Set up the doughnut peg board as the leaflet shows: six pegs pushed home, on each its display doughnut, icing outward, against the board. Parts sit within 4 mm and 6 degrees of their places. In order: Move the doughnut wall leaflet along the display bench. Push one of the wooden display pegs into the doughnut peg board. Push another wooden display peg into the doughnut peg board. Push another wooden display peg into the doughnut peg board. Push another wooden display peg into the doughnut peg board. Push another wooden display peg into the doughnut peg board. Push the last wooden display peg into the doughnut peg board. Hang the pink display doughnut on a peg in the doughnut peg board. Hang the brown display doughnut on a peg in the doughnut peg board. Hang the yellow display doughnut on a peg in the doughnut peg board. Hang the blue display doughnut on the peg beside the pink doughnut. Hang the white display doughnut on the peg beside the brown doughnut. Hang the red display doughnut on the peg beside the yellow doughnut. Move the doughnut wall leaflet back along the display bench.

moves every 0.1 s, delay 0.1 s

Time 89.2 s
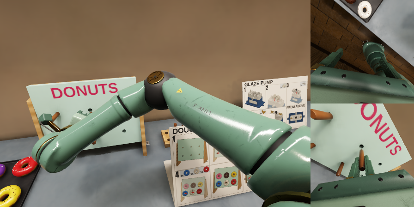C536 R440595356494533594544416532015e505547325 L397582244501600500583499556110e376533175 E466536

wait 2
R498498501501500500500
R496497501
R496496501501500501500
R496496502501500501500
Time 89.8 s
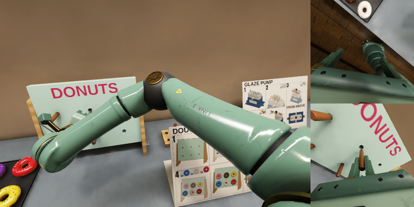C536 R439595357495532595544416531015e504547325 L397582244501600500583500556110e376533175 E466536

R498498504
R499500505
R499501505
R499501505
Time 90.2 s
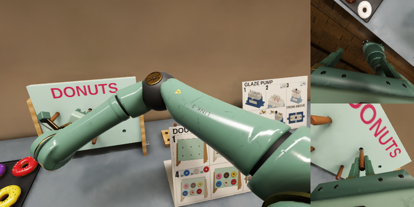C536 R438594358494531595545416530015e504547324 L397582244501600500583499556110e376533175 E466536

R499501505
R500501505
R500501505
R500501505
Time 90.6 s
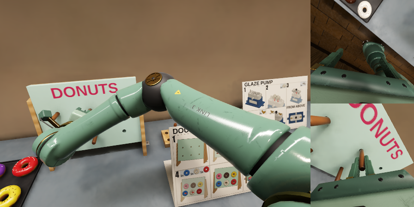C536 R437595361494531595545416530015e504547324 L397582244501600500583499556110e376533175 E466536

R500501506
R500501507
R500501506
R500501506
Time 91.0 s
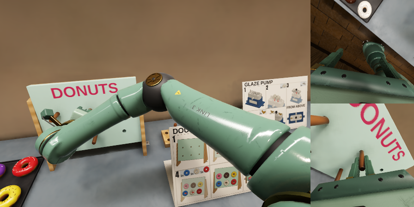C536 R437596363494531595545416531015e504548324 L397582244501600500583499556110e376533175 E466536

R500501506
R500501506
R500501506
R500501506
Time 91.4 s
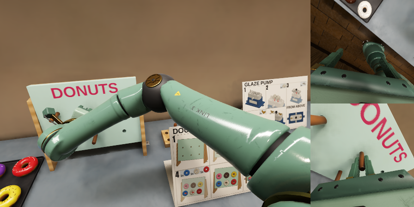C536 R436596365494531595545416530015e504548324 L397582244501600500583499556110e376533175 E466536

R500501505
R500501506
hold
R500500501
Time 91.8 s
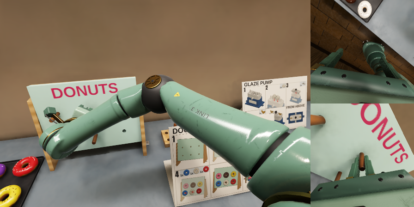C536 R436597367494531595545416530015e504549325 L397582244501600500583499556110e376533176 E466536

hold
hold
hold
hold
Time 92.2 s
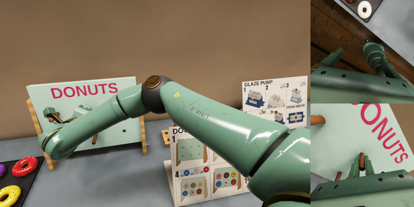C536 R436597366494531595545416530015e504549324 L397582244501600500583499556110e376533176 E466536

hold
R501499501500500500519
hold
R500499499
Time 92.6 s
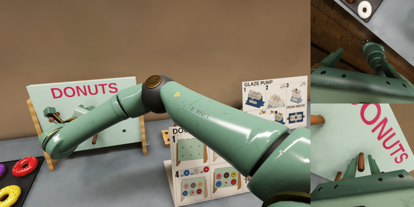C536 R436597366495531595545416530034e504549324 L397582244501600500583500556110e376533175 E466536

R500498496
R502496487
R504493479
R509493477498500500500
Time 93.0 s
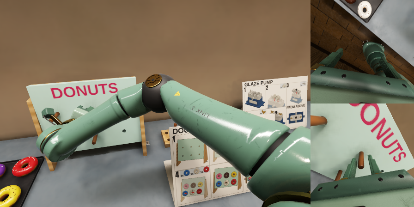C536 R437596363494531595545416530034e504548324 L397582244501600500583499556110e376533175 E466536

R515495480495501500500
R526498488491503501500
R536500496487505501500
R544502503483505502500
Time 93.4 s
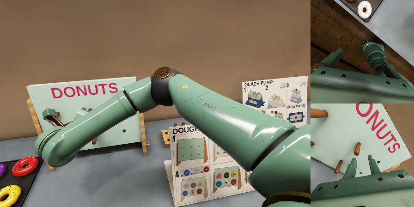C536 R445594356496540591546420537034e509546328 L397582244501600500583499556110e376533176 E466536

R547504507482505502500
R549504509482506501500
R550505510481506501500
R550506511481507502500
